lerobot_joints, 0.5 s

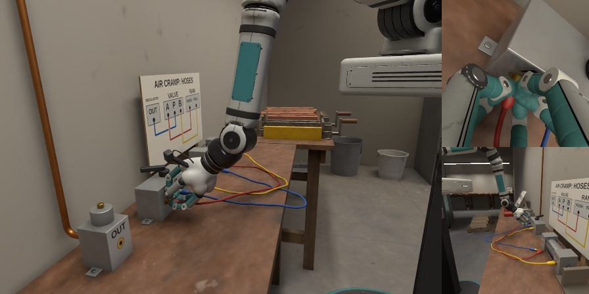R joints -53 65 103 44 -38 97, 508 426 54, 70 22 -68, 9 -97 -23, 5, tips 0 -10 139, 6 -2 137, 5 7 138, -3 13 142, -11 -11 142. Torso joints 812. Base. Camera -12 891 380, 58 -77 -27, -80 -60 -4
{"j1.pos": -53.4, "j2.pos": 64.7, "j3.pos": 103.3, "j4.pos": 44.0, "j5.pos": -37.8, "j6.pos": 97.0, "grip.pos": 3, "thumb_x.pos": 0.0, "thumb_y.pos": -9.7, "thumb_z.pos": 139.3, "index_x.pos": 5.7, "index_y.pos": -2.3, "index_z.pos": 137.1, "middle_x.pos": 5.0, "middle_y.pos": 7.1, "middle_z.pos": 138.1, "ring_x.pos": -3.1, "ring_y.pos": 13.1, "ring_z.pos": 141.8, "little_x.pos": -11.2, "little_y.pos": -10.6, "little_z.pos": 141.8, "t1.pos": 812.0, "forward.pos": 0.0, "left.pos": 0.0, "turn_left.pos": 0.0}

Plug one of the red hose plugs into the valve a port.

{"j1.pos": -53.6, "j2.pos": 64.6, "j3.pos": 103.9, "j4.pos": 43.7, "j5.pos": -38.6, "j6.pos": 97.8, "grip.pos": 9, "thumb_x.pos": 0.0, "thumb_y.pos": 7.1, "thumb_z.pos": 126.7, "index_x.pos": -17.8, "index_y.pos": 5.7, "index_z.pos": 115.0, "middle_x.pos": -10.6, "middle_y.pos": -14.5, "middle_z.pos": 115.8, "ring_x.pos": 13.1, "ring_y.pos": -15.9, "ring_z.pos": 111.8, "little_x.pos": 18.6, "little_y.pos": 8.7, "little_z.pos": 112.2, "t1.pos": 812.1, "forward.pos": 0.3, "left.pos": 0.1, "turn_left.pos": 0.0}
